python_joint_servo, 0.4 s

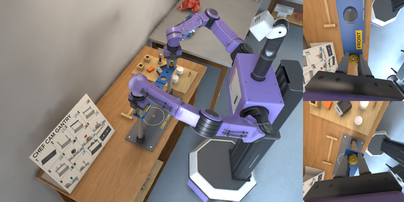R joints 114 53 84 109 67 121 97, 457 -201 248, -1 0 -100, -99 -14 1, 27. L joints 122 22 60 67 90 106 -123, 600 152 248, 0 0 -100, -81 59 0, 29. Torso joints 688. Camera 488 899 1269, 5 -63 -78, -100 -9 1
right.servo_j([1.991, 0.929, 1.467, 1.903, 1.163, 2.118, 1.687])
right.gripper.move(0.027)
left.servo_j([2.121, 0.380, 1.045, 1.166, 1.568, 1.841, -2.148])
left.gripper.move(0.029)
torso.move(0.688)

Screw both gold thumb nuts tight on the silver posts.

right.servo_j([1.940, 0.939, 1.527, 1.911, 1.117, 2.149, 2.120])
right.gripper.move(0.000)
left.servo_j([2.123, 0.383, 1.048, 1.172, 1.567, 1.841, -2.609])
left.gripper.move(0.000)
